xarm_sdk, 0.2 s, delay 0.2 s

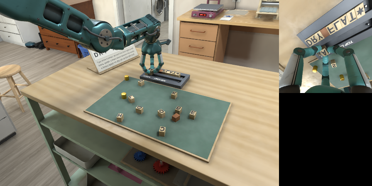R 667 -57 51, 0 0 -100, -88 -47 0, 22, tips 0 -22 152, 13 8 150, -18 10 151. Base. Camera -90 -481 494, 69 46 -55, 52 -85 -6
arm.set_servo_cartesian([666.7, -57.0, 51.4, 179.9, -0.1, -62.0])
arm.set_gripper_position(126)
arm.move_thumb(0.0, -21.6, 151.6)
arm.move_index(13.2, 7.6, 149.9)
arm.move_middle(-18.2, 10.5, 151.5)
base.move(0.0, 0.0, 0.0)

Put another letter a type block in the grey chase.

arm.set_servo_cartesian([667.0, -57.0, 41.1, 179.9, -0.1, -61.9])
arm.set_gripper_position(40)
arm.move_thumb(0.0, -18.4, 150.5)
arm.move_index(12.8, 7.8, 149.5)
arm.move_middle(-15.4, 6.6, 149.8)
